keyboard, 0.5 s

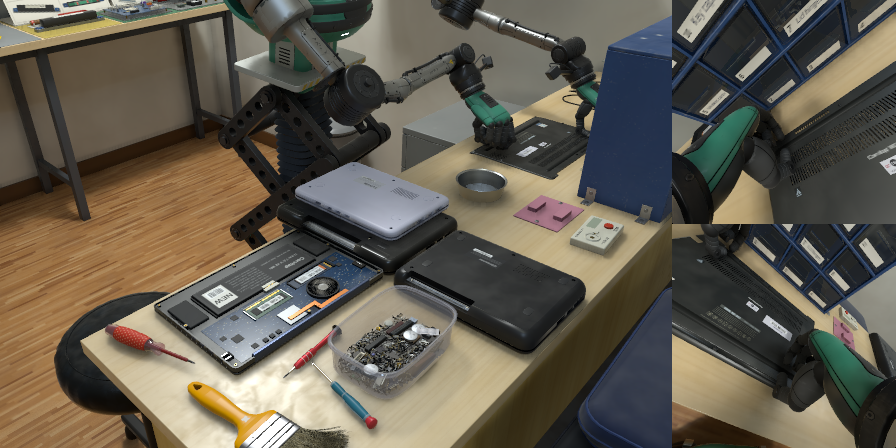R 351 581 1298, 0 100 0, 71 0 -70, 6, tips 18 32 107, 18 62 108, 6 43 74, -10 40 66, -21 39 59. L 603 583 1339, 1 100 -1, -71 2 70, 6, tips 17 -32 106, 18 -62 107, 6 -43 74, -10 -40 66, -21 -39 60. Base. Camera 584, -1 51 86, 100 2 0

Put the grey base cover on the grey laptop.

R> f2 x2 thumb 0 2 0 index 0 -1 1 L> f3 x1 thumb 0 -2 1 index 0 2 0
